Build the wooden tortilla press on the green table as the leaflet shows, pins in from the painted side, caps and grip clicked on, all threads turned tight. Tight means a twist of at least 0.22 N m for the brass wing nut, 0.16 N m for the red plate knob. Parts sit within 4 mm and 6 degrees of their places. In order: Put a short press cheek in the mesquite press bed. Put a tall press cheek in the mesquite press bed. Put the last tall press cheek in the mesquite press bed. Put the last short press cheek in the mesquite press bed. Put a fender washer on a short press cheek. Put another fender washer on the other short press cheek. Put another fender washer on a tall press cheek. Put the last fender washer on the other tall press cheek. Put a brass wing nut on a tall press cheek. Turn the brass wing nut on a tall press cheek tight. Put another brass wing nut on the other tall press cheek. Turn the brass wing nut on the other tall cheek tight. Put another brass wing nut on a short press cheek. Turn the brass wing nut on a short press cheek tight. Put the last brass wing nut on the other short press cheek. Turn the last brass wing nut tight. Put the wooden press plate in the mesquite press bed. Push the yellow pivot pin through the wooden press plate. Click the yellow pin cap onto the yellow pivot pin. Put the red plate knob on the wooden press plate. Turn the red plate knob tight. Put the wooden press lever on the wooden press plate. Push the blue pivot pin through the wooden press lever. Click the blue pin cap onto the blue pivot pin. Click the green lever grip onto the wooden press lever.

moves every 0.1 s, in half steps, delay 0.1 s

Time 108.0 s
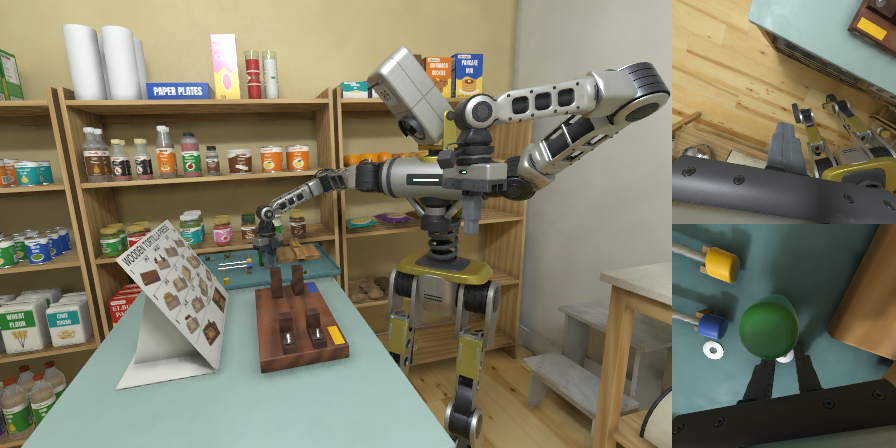C511 R431612579500600500566500575025e491531610 L564544416500600500457500590000e635483420

hold
hold
hold
R500468500500500500495
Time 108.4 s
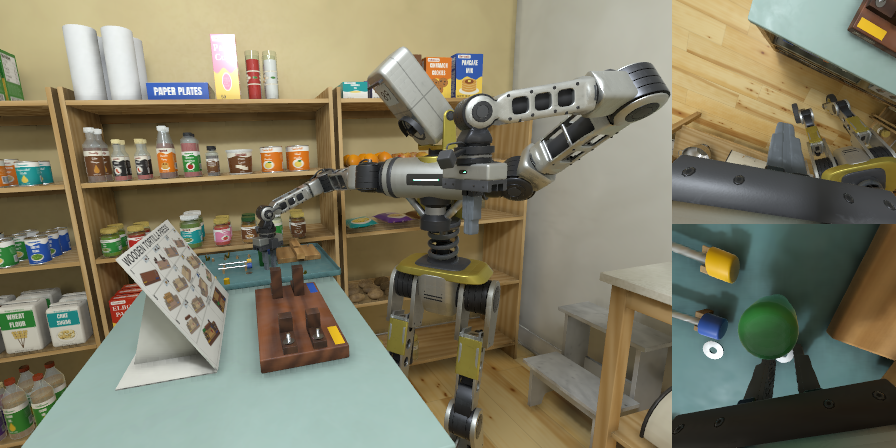C511 R431612579500600500566500575023e491531610 L564544416500600500457500590000e635483420

R500436500
R500430500e520494511
R500444500e515498508
R500468500e507498504
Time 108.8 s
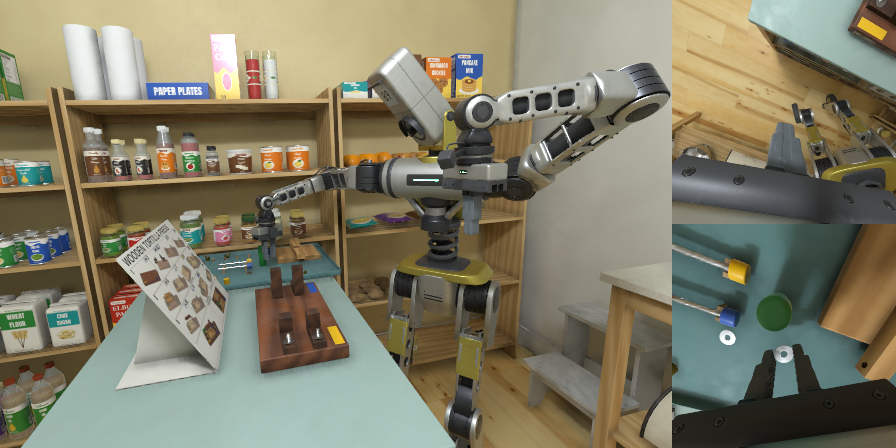C511 R431600579500600500566500575023e494530611 L564544416500600500457500590000e635483420

Re500498500
hold
hold
hold
B500500505
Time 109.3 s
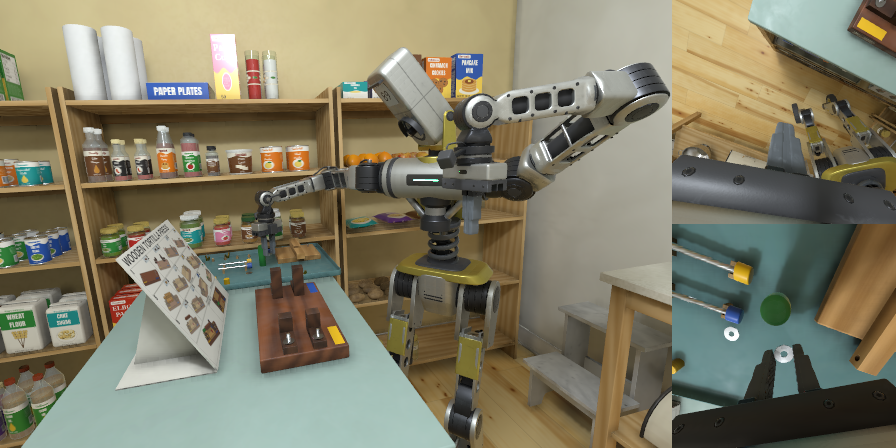C511 R431598579500600500566500575023e494529611 L564544416500600500457500590000e635483420

B500500515
B500500526
R499500498 B500500536
L502500501 B500500546
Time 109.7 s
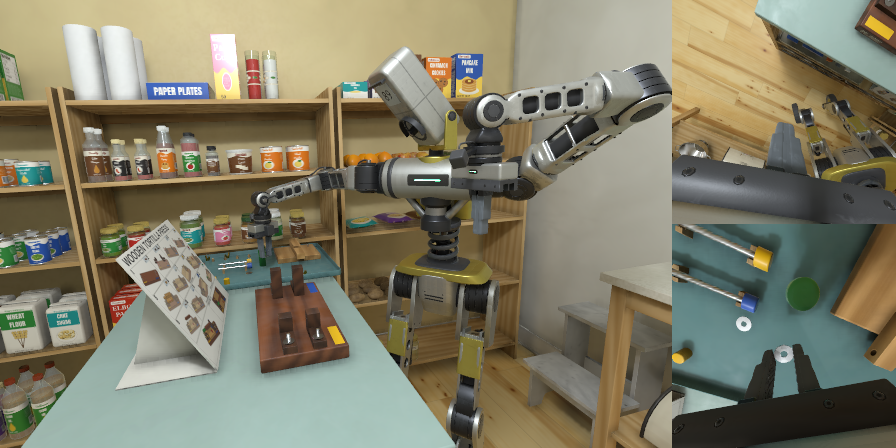C511 R428598571500600500562500579023e491529608 L569544415500600500452500588000e639483423

B500500555
R501498498 B500500562
L501500498 B500500568
B500500574
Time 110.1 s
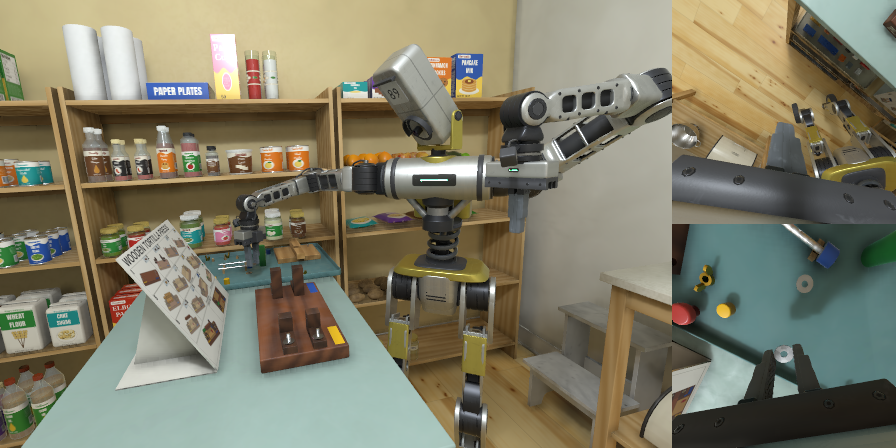C511 R422598545500600500548500588023e478529593 L588544415500600500438500578000e655483433

B500500578
R500500500499498502500 L502500501 B500500580
B500500581
R500500500500500500500 B500500581
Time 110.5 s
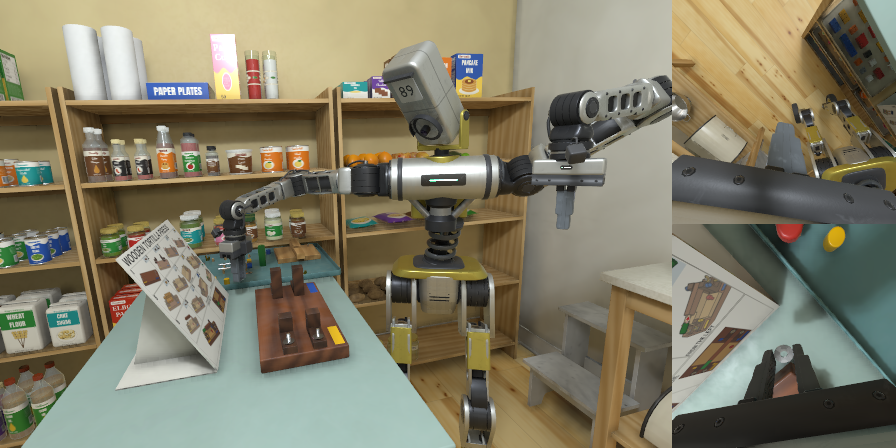C511 R421598507500600500525500597023e465529568 L612544420500600500422500562000e673483453

B500500579
B500500576
B500500571
B500500564
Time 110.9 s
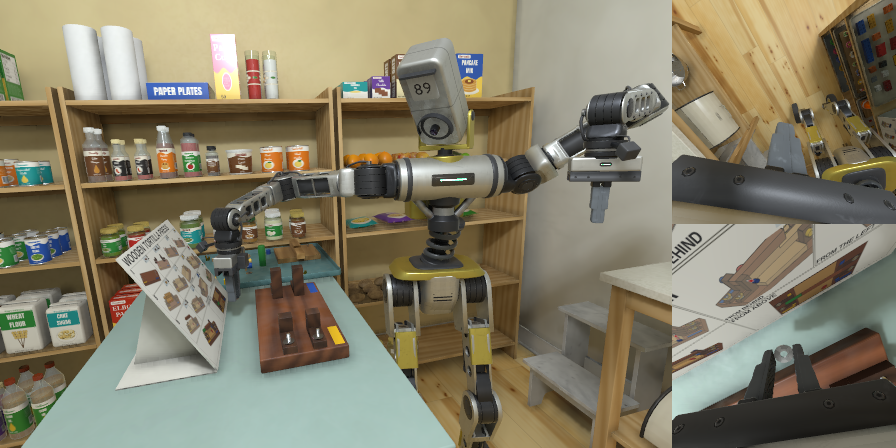C511 R429598471500600500503500600023e457529540 L635544430500600500409500542000e687483477

B500500557
R498500501 B500500549
L499500498 B500500539
R499500503 B500500529
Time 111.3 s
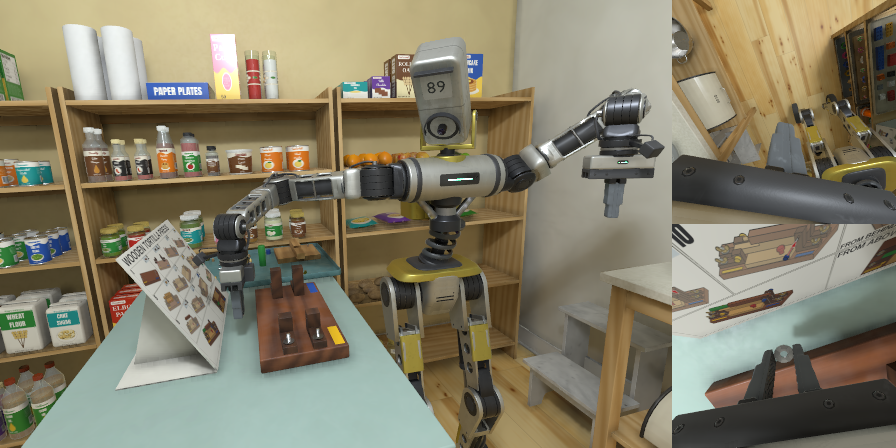C511 R439598448500600500486500599023e456529518 L649544441500600500404500527000e693483496

L497500499 B500500519
B499500509
R498500501 B494500502
B484500499
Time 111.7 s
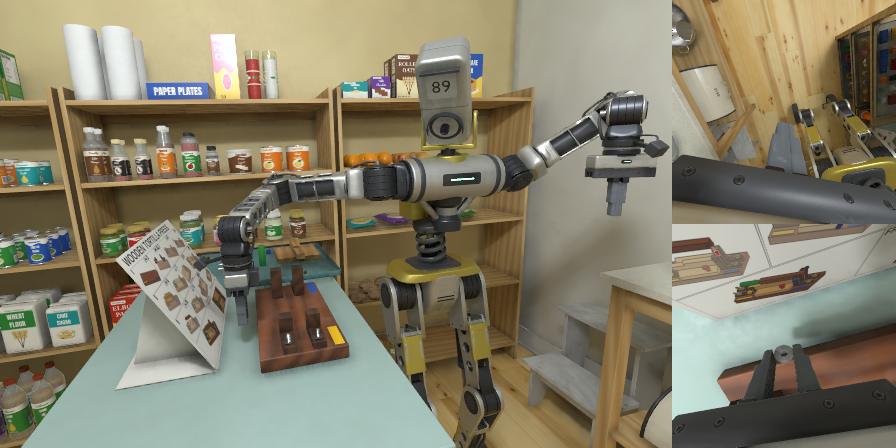C511 R443598442500600500482500598023e456529511 L653544444500600500402500522000e694483503

B470500499
B458500500
B448500501
B441500501
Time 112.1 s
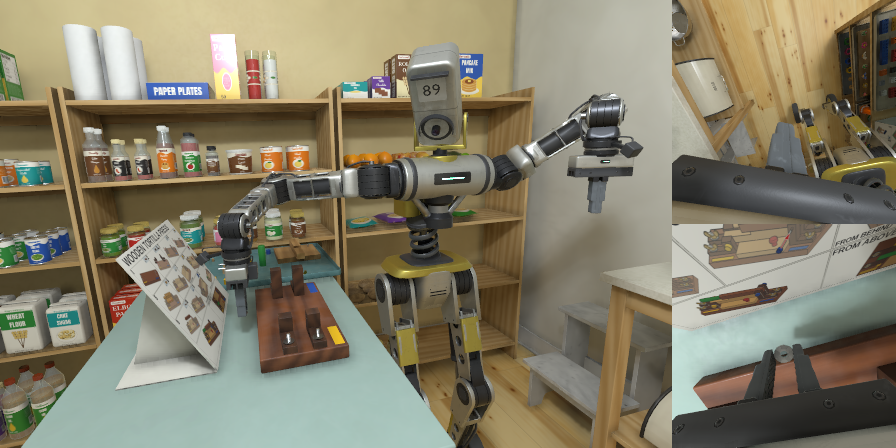C511 R439598455500600500482500598023e453529522 L649544457500600500403500522000e691483513

B436500500
B435500500
B437500500
B442500501
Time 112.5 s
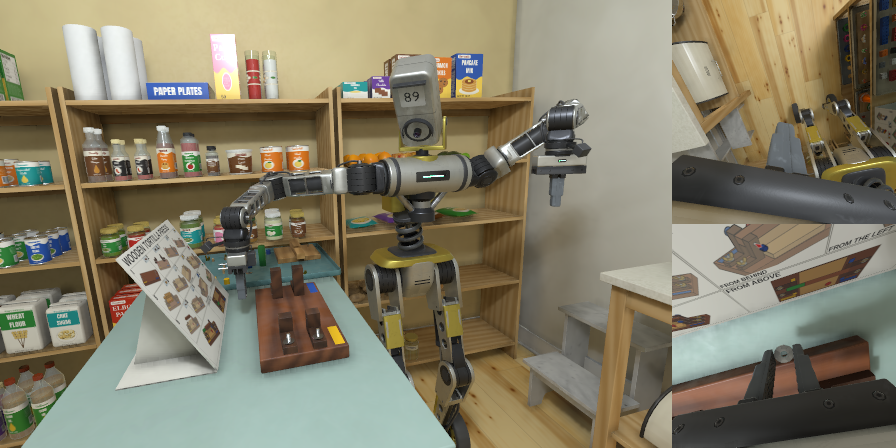C511 R431598482500600500482500598023e446529548 L642544484500600500403500522000e684483539

B449500501
B459500500
B470500500
B482500500
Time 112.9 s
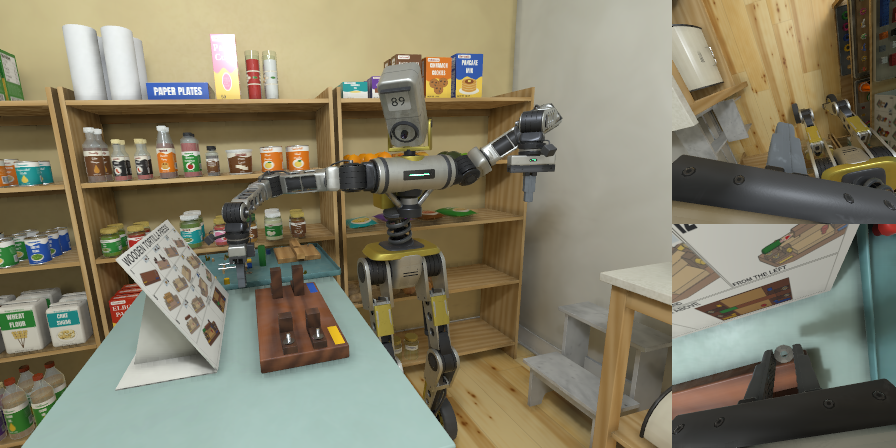C511 R426597501500600500482500598023e440529569 L636544504500600500403500522000e678483561

B494500498
B500500488
B502500473
R497502504 L497500499 B500500458
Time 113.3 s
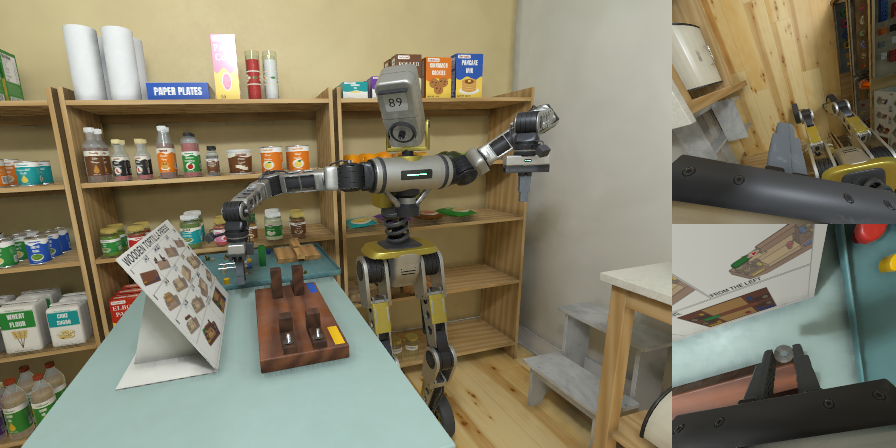C511 R424597506500600500484500599023e439529575 L634544504500600500403500524000e677483564

B499500445
R497500504500502500500 L497500499 B499500435
L499500498 B500500430
R500500500 B500500428
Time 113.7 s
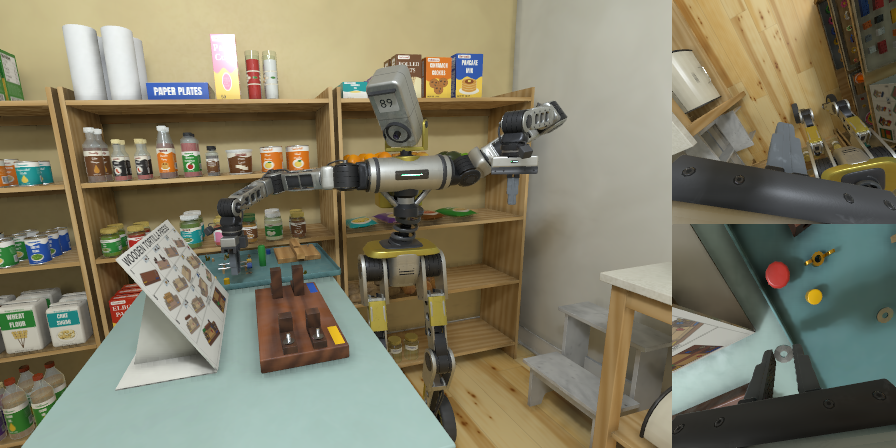C511 R412598532500600500502500600023e439529594 L619544493500600500409500540000e672483546

B500500431
B500500437
B500500447
B500500459
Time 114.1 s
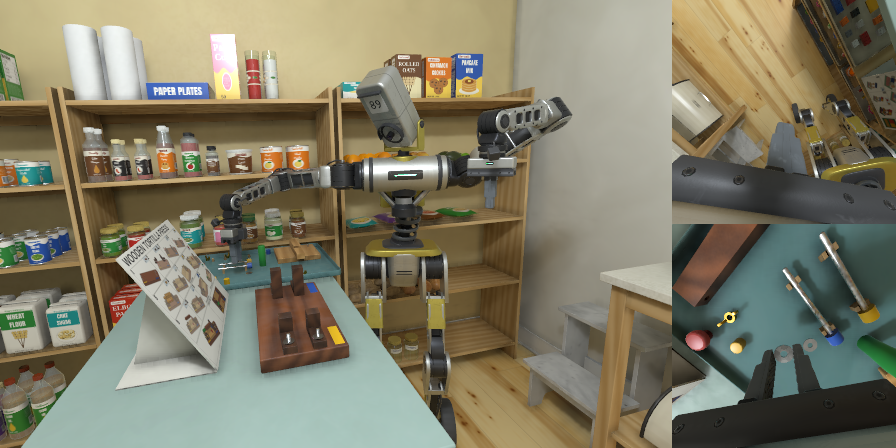C511 R405598562500600500521500598023e444529619 L600544484500600500418500558000e662483524

R501500499 B500500475
L502500501 B500500490
R501500496 L503500500
L503500500
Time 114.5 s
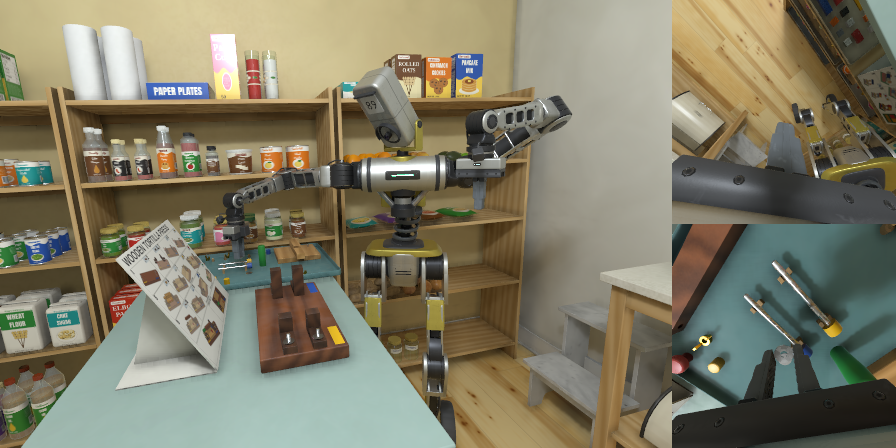C511 R404598572500600500528500596023e447529629 L594544482500600500422500563000e656483516

hold
hold
R510474491500498500500
R525452476500494500500
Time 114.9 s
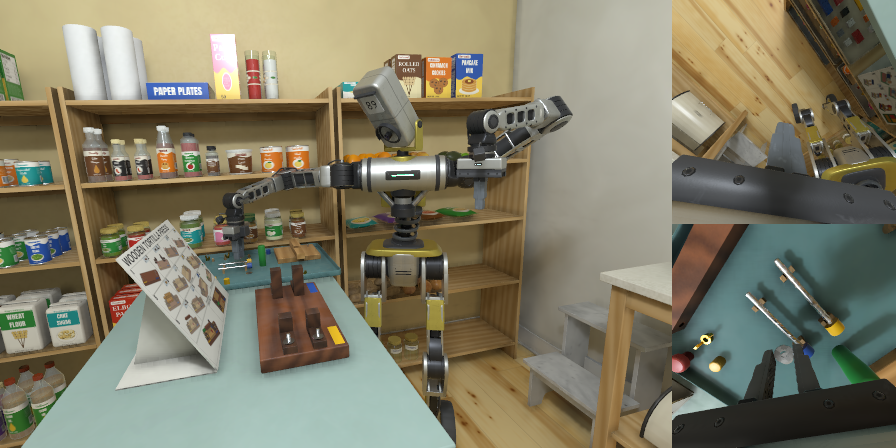C511 R404597572500600500527500596023e447529628 L594544482500600500422500563000e657483517

R548462454500488500500
R567484436501484498500e487500484
R575498425501482498500e479502472
R577500423500480500500e475500464
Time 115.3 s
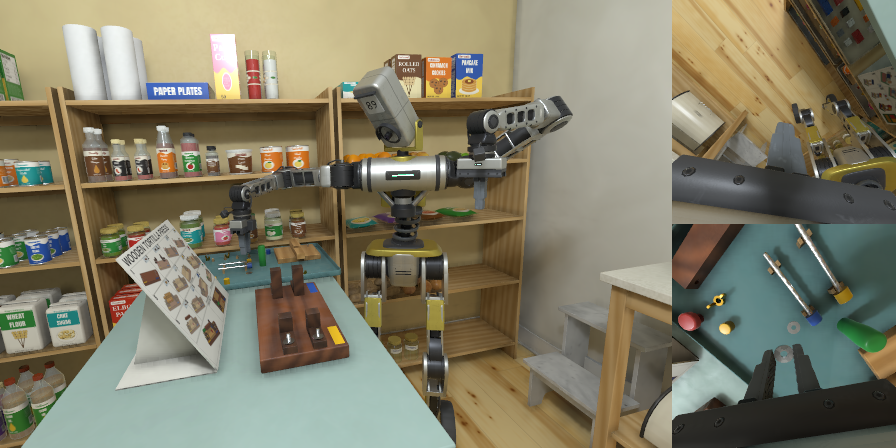C511 R415591561500600500518500598023e446528627 L594544482500600500422500563000e657483517

R575500425500480500500e472498456
R575500425498482499500e471500450
R578500425500482497500
R578498425498480499500
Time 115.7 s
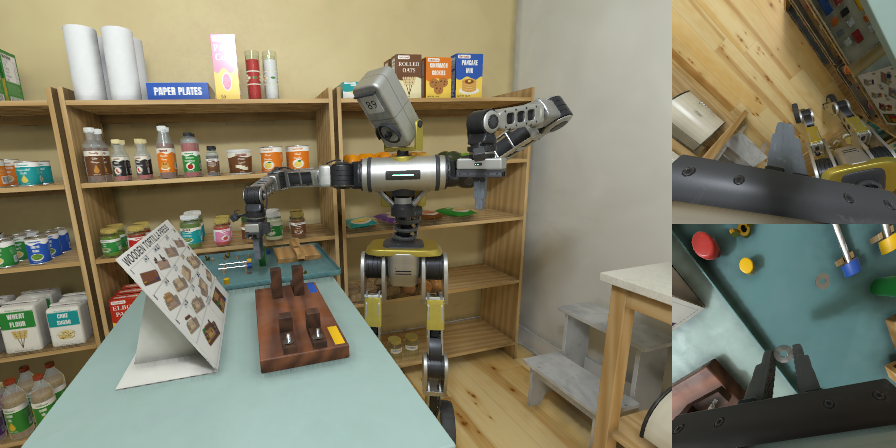C511 R431591545500600500504500600023e440528617 L594544482500600500422500563000e657483517

R578500425500480500500
R577500423500482500500
R577500423498482499500
R577500426498482499500
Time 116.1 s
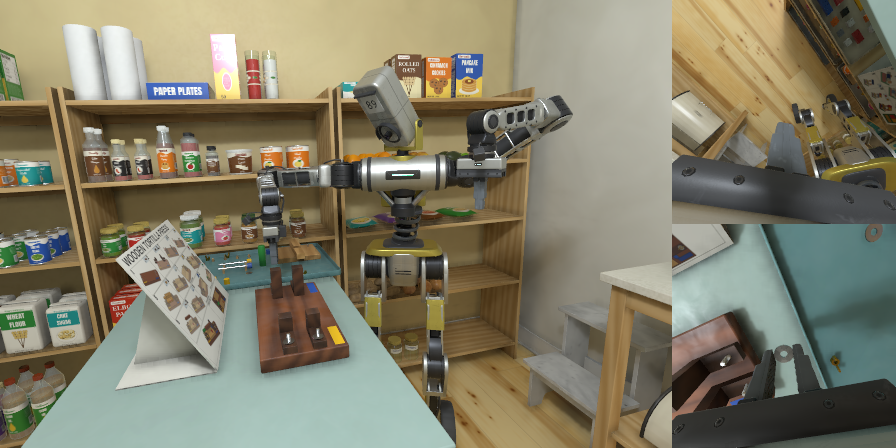C511 R448591528500600501490499600023e433526600 L594544482500600500422500563000e657483516

R576500428500482497500
R570502431501482498500
R549514450500486500500
R527524473
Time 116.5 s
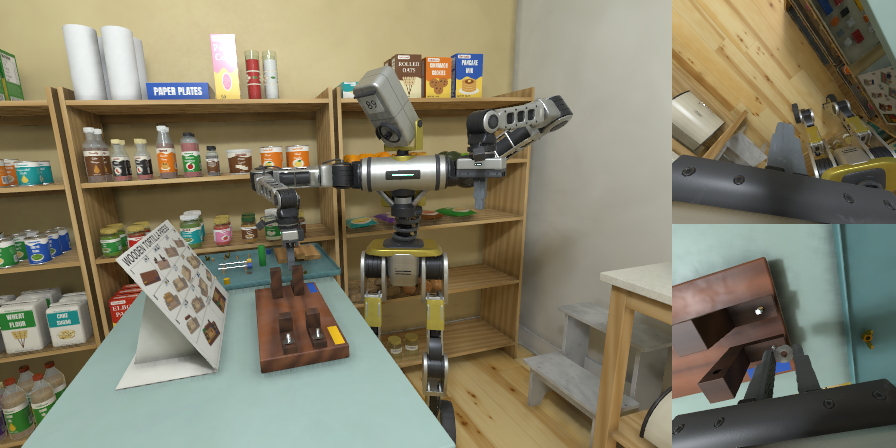C511 R463591513500600501477499597023e431525579 L594544482500600500422500563000e657483516

R510518491
hold
hold
hold
R499502502500498500500
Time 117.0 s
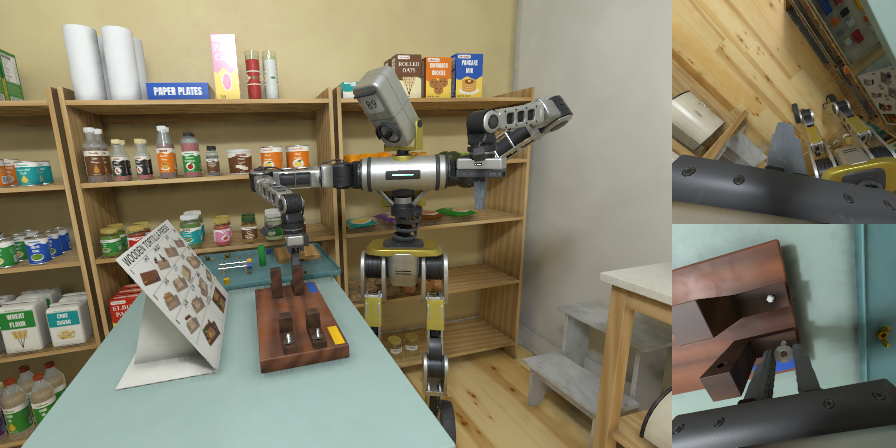C511 R465594511500600501476500597023e431525573 L594544482500600500422500563000e657483516

R497504500
R498508499
R498510499
R500512500
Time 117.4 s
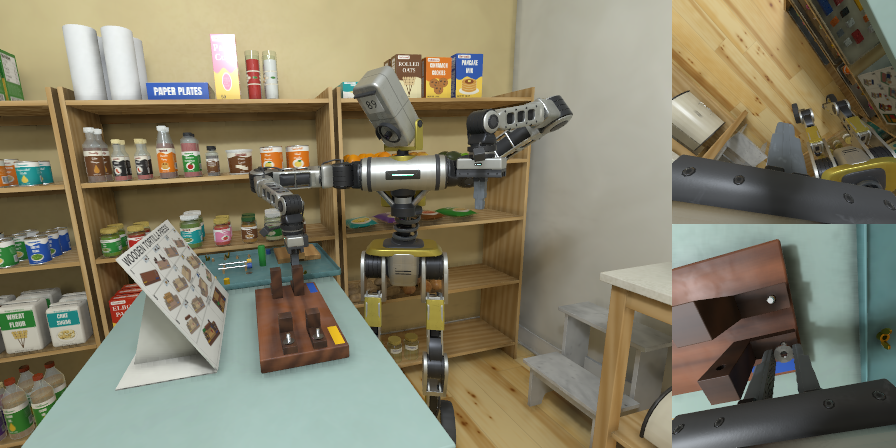C511 R465595511500600501475500597023e431526573 L594544482500600500422500563000e657483516

R500512500497500500500
R500510500
R500510500500500500500
R500510500
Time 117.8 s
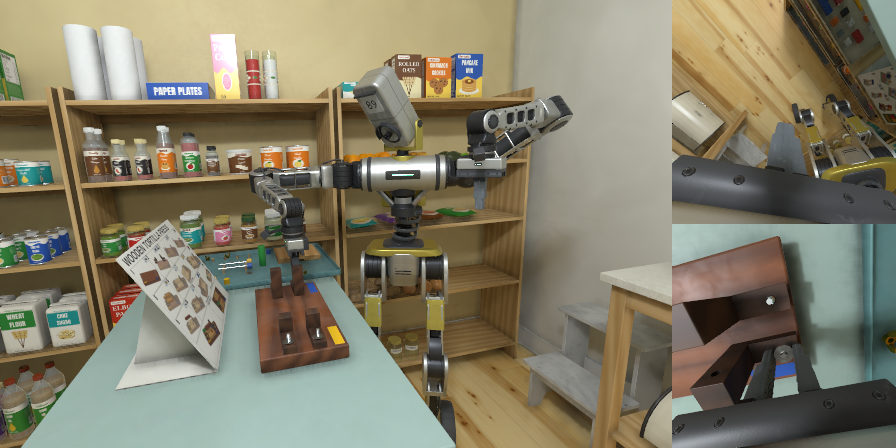C511 R465598511500600499475501597023e431526573 L594544482500600500422500563000e657483516

R500512500
R500512500
R500510500
R500508500
